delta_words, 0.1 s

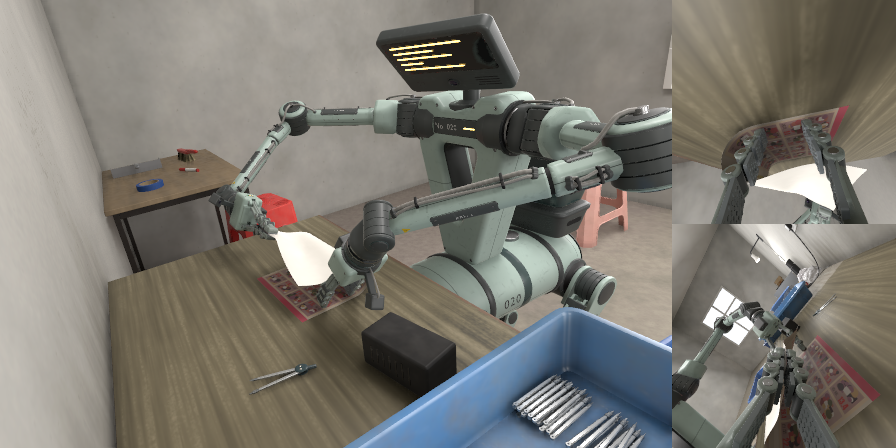R -192 343 834, 54 9 -84, -41 90 -17, 1. L -53 432 697, -35 77 54, -84 0 -54, 50. Camera 454, -5 38 92, 99 13 0

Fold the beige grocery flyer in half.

R left 13 down 24 near 9 tipaway 6 cw 2 tipright 7 close 1 L down 4 tipaway 0 close 1
